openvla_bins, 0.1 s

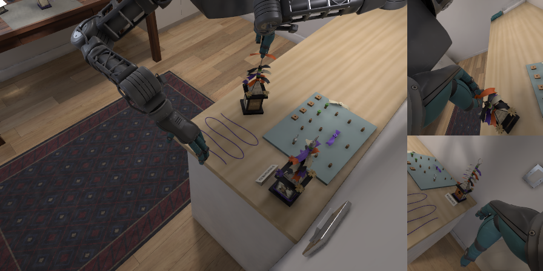R -48 33 733, -1 62 78, 90 34 -26, 96, tips 15 -12 123, 21 106 124, 4 106 125, -13 107 122. L 214 -299 915, -1 60 80, -27 77 -58, 8, tips 15 -33 124, 24 -55 126, 6 -56 126, -10 -41 62. Base. Camera 1612, 1 -62 -79

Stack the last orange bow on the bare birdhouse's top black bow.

128 128 128 128 128 128 255 128 128 128 128 128 128 128 128 128 128 128 128 128 130 131 128 128 128 0 128 128 128 128 128 128 128 128 128 128 128 128 128 128 128
